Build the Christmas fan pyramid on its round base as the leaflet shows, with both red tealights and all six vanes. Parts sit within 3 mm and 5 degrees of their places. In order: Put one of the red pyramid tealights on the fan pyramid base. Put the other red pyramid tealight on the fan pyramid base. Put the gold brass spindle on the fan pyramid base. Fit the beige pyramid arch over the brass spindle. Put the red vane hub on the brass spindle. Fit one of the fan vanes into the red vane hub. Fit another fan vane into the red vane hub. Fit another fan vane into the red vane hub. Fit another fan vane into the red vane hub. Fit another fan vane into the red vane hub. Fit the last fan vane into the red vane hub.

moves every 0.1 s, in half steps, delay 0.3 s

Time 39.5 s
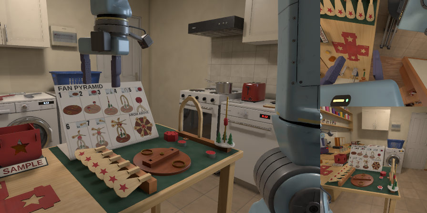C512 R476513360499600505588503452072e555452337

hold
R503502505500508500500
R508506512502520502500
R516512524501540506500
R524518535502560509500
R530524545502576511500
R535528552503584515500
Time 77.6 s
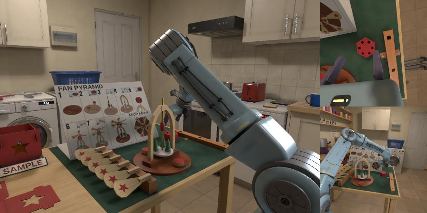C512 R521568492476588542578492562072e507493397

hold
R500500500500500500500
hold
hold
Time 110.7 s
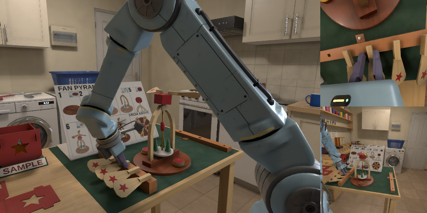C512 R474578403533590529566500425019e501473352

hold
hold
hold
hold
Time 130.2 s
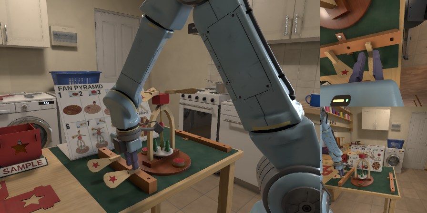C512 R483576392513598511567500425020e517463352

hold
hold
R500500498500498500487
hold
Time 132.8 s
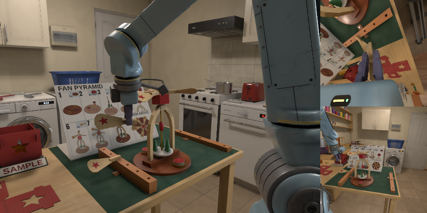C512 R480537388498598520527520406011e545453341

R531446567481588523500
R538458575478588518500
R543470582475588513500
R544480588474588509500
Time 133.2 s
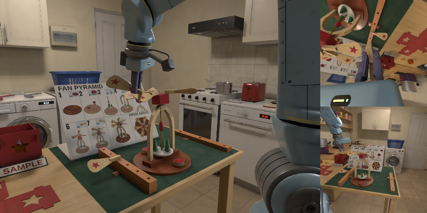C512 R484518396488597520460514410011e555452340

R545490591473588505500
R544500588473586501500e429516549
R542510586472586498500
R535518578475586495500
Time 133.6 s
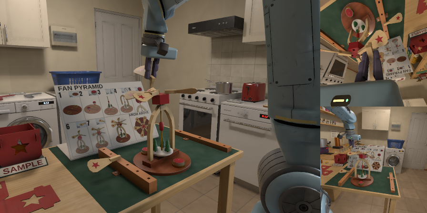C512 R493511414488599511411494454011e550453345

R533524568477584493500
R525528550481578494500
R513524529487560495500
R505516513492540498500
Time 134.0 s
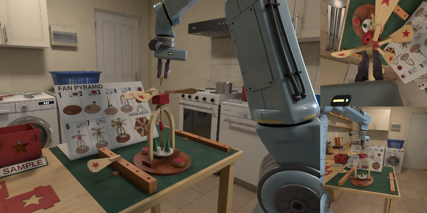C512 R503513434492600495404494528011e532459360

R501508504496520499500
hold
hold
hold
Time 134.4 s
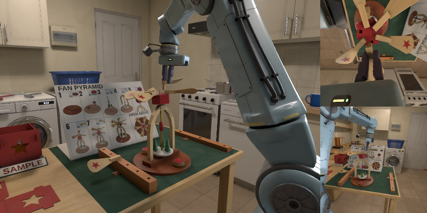C512 R505517439492599490421500562011e528462365

hold
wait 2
R500502502500488502500
R497504504498480502500
R497504504498486500500
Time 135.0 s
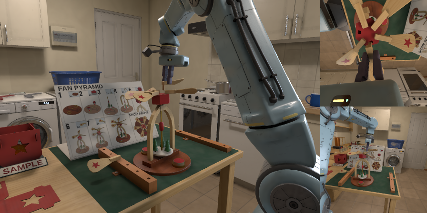C512 R506518439492599489423501564011e527462365

R498502502
hold
hold
hold
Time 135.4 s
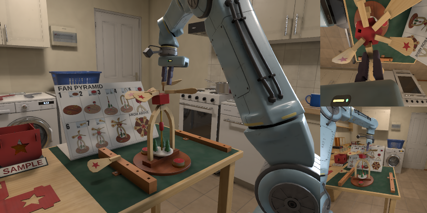C512 R505518440493599487417501556011e527462367

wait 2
R500506502
R500512502
R500516502
R500514500
hold
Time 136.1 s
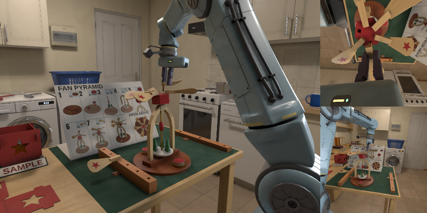C512 R505519440492599487417501556011e527463367

R500504500
hold
R500500500
hold
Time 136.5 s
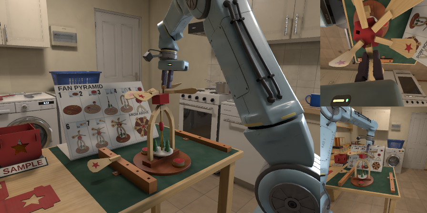C512 R505522440492599487417501556011e526463367

hold
R502508498
R505518495
R510518492
R512514490
R507508493
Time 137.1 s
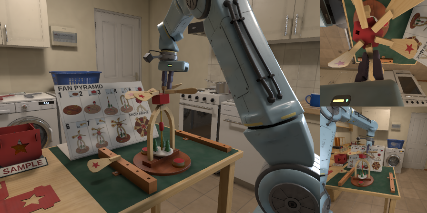C512 R506523440492599487417501556011e526463367

hold
hold
hold
hold
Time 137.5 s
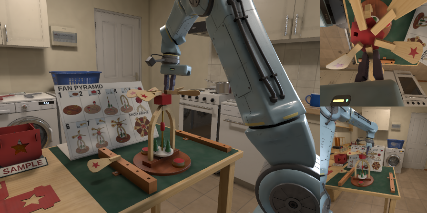C512 R507525438492599488417501556011e527462366

R500500500500500500510
R500500500500500500509
hold
hold
hold
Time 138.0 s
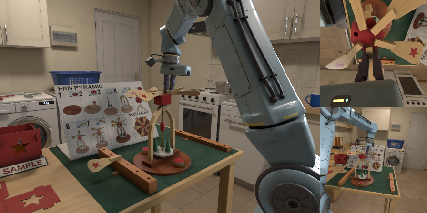C512 R507525438492599488417501556011e527462366

hold
R498490502
R495480503500498500500
R495478503502492500500
R496482499506482501500
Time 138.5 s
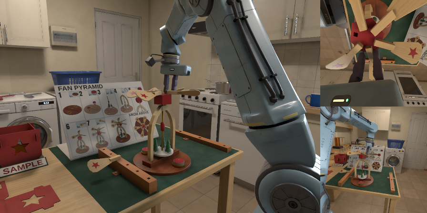C512 R507525438492599488417501556020e527462366

R491480496514462503500
R480476488522444504500
R464476478529430508500
R449478469535422511500
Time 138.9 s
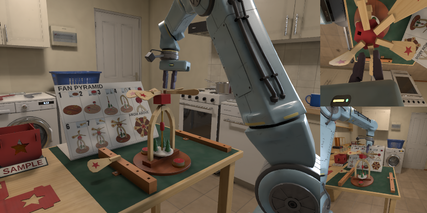C512 R506521439493599490412499547020e529461364

R436486461539422510500
R426494453542422506500
R417504447543422500500
R413514444544422493500
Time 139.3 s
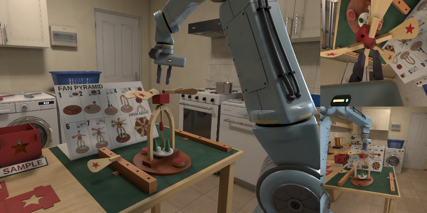C512 R499516435489599505401489502020e535457357

R412526442542424482500
R414536440538424473500
R418550443532426462500
R427562447526428450500e429518490
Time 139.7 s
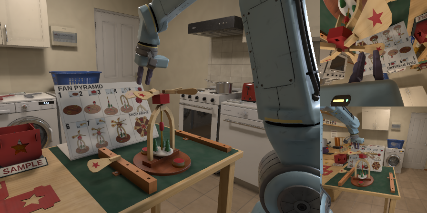C512 R482517424480594526417498444020e542454348

R438574455518430440500
R452580464509434434500
R472588476500440431500
R487596485492442427500
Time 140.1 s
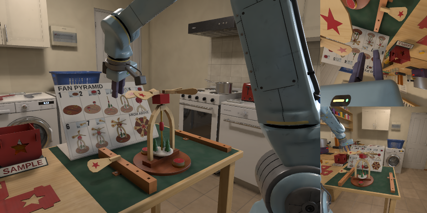C512 R464527412487591539465532412020e533456345

R506602501486446426500
R524602515481450431500
R532592523482460445500
R536576525485472462500
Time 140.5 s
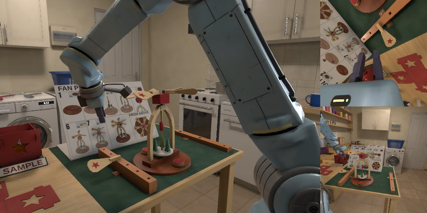C512 R457546406516590540528535410020e512465347

R532554523490480478500
R521534516496488491500
R511512508498496498500
hold
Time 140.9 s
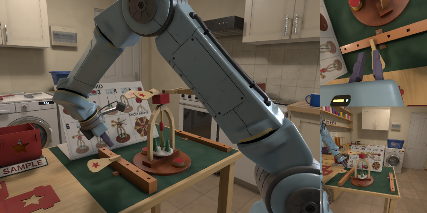C512 R463566410541583537562505422020e497476353

R500500500
hold
hold
hold
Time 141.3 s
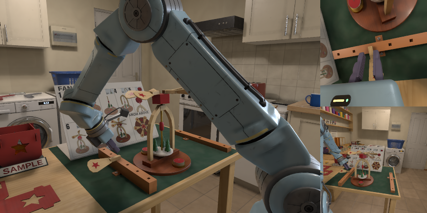C512 R466570412543582538566500425020e496478355

R500510500
R498520502500498500500
R498526502500498498500
R498528502
R498526502
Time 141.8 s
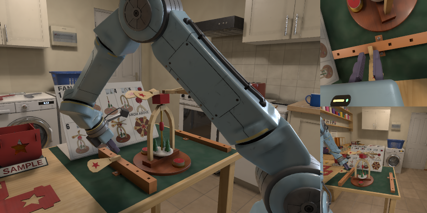C512 R466571412543582538566500425020e495478355

R500522502
R500512502
hold
hold
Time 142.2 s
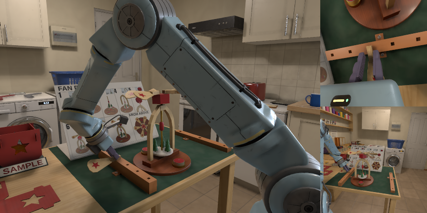C512 R465577413543582538567499425020e492481356

R500500500500500500487
hold
hold
hold
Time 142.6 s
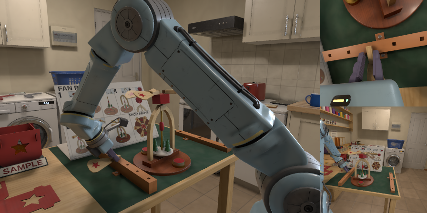C512 R465578413543582538567499426020e492482357

hold
hold
hold
hold
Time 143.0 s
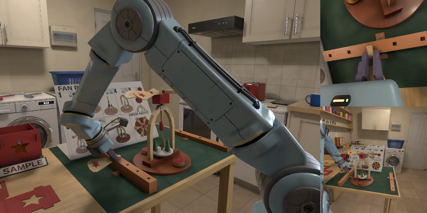C512 R465578413543582538567500426011e492482357

R500488498
R500478498
R502470498
R500468498500502500500
R500472500507512507500
R498476500515526517500
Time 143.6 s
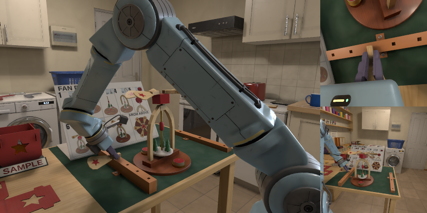C512 R465575413543582538567500426011e493480356

R496466499522542531500e517480477
R490452498526556544500e526472471
R488438498526564552500
R486432497523568558500
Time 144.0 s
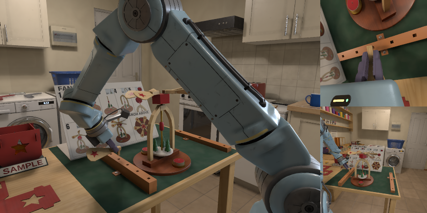C512 R465569413541583539556511418011e496478355

R484428497519568559500
R486422497514568562500
R488420498510568563500
R494418499505570564500
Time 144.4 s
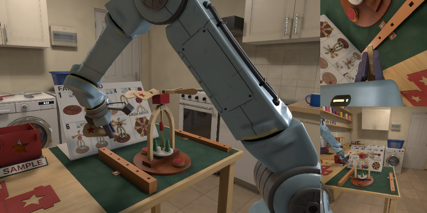C512 R462554412522590539493541409011e506468348

R498422502500570561500
R505424503496570558500
R513428505493572558500
R519434506489574555500
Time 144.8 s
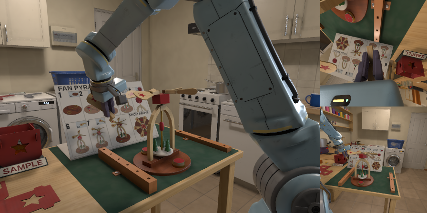C512 R460536412499593538433527431011e520460344

R527442509486576550500
R531448510485576546500
R536454511483576544500
R542460513481576543500
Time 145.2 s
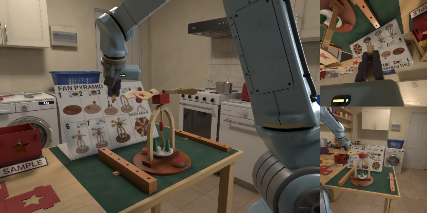C512 R464523413483591537404493472011e531456343

R546466513482578541500
R548472514480580539500
R548478514480578537500
R550484516481578533500
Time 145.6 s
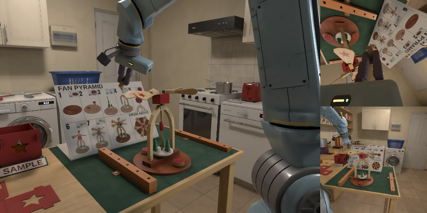C512 R472514415474589539412462529011e543453342

R552488515481580533500
R548492514483578533500
R548498514483578533500
R550502514483578533500
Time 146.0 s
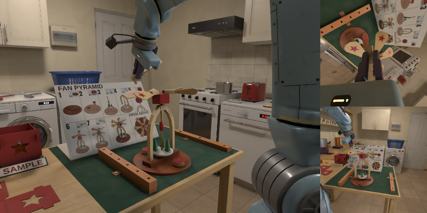C512 R483509418475587542457451576011e554452342

R546506513485578534500
R543508511487574532500
R529506508493550523500
R514504503498522512500
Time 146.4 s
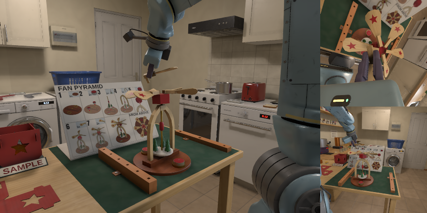C512 R495509422479586546527460588011e563452342

R504502501499510506500e507500505
R502502500497508504500
R504502501497508504500
R504502501499508504500
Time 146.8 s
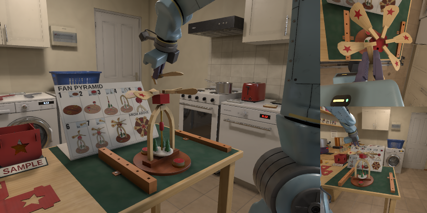C512 R499510423481585548552467579011e566452341

R504502503499508504500
R504502503499508504500
R504502501499508504500
R504502499499508504500
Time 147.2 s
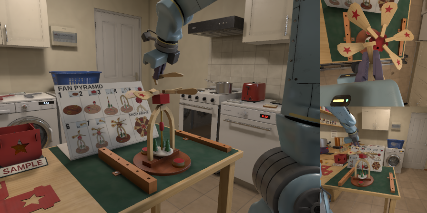C512 R500511423481585548558470576011e566452342

R504502501499508504500
R504502503497508504500
R504502503497508504500
R506502501499508504500
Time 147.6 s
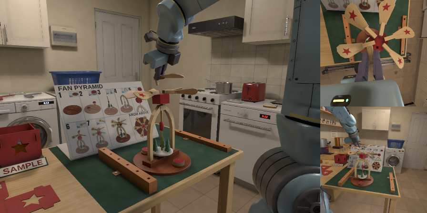C512 R500511423481585549562472573011e566452341

R506502501499508504500
R504500501499508504500
R504500501499508504500
R504502499499508504500
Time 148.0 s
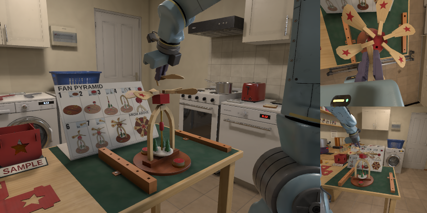C512 R502511424482585549568475569011e566452341

R504504501499508504500
R502504502499508504500
R502502500499508506500
R504502501499508506500
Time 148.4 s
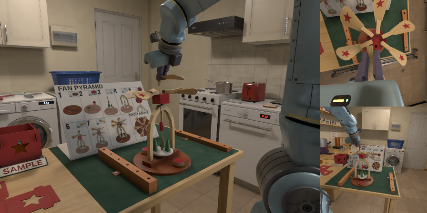C512 R502512424482585549572477565011e565452339

R504504501499506504500
R504504503499506504500
R504502501499508504500
R502502500499508504500
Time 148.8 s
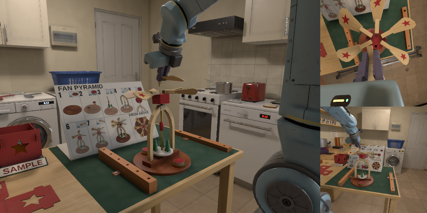C512 R503513424482585550577481561011e561452336

R502502500499508504500
R504502501499506504500
R504502501499506504500
R502504502497506504500
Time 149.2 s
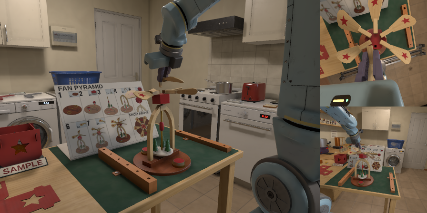C512 R503513424482585550581483556011e558452333

R502504502497508504500
R504504501499508506500
R504502501499508504500
R502502500499506504500
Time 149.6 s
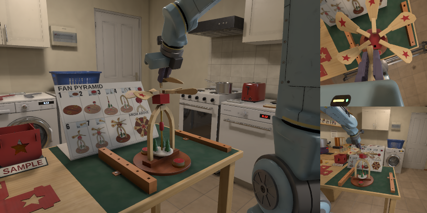C512 R504514424482585550584487553011e556452332

R502502502499506504500
R504502499499506504500
R504502501499508504500
R502504500499508504500
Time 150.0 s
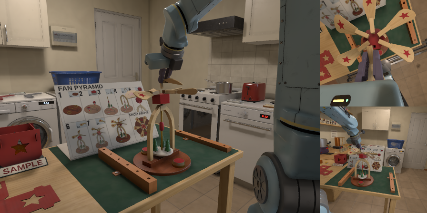C512 R504514424482585550587489549011e554452331

R502506502498512508500
R504510503497518516500
R504510501497518514500
R502506500
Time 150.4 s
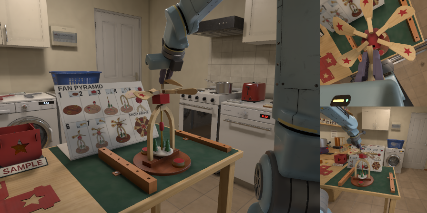C512 R505515425482584551590492544011e552452329

hold
hold
hold
hold
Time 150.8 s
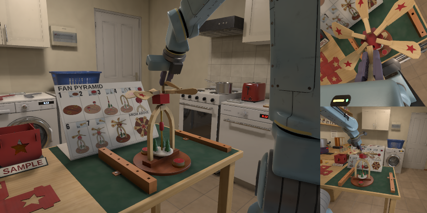C512 R505517425481584551594500535011e547453326

hold
R503502505502490502500e500500500
R505504507502482502500
R505502505502488500500
hold
